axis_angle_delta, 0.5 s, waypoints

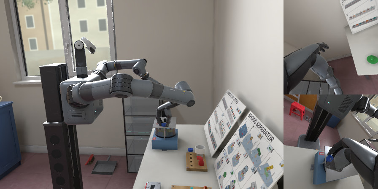R 511 -118 148, -2 0 -100, -81 58 2, 20, tips 16 28 124, 25 64 125, 6 64 125, -13 40 65. L 462 330 213, 0 0 -100, -96 -28 0, 96, tips 17 32 109, 31 -126 110, 6 -127 111, -20 -126 107. Base. Camera 479 -1294 573, -7 97 -22, 100 6 -5

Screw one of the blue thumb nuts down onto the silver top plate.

right position: -0.2 0.1 0.0; rotation: -0.01 -0.01 -1.00 60.8; gripper: 0.4; thumb: 0.2 1.7 -0.5; index: -0.1 -0.8 -0.3; middle: 0.0 -0.9 -0.3; ring: 0.0 0.0 -0.6
left position: -0.1 -0.1 0.0; rotation: 0.90 -0.43 0.06 0.1; thumb: 0.0 0.0 0.0; index: 0.0 0.0 0.0; middle: 0.0 0.0 0.0; ring: 0.0 0.0 0.0
base: 0.0 0.0 0.0
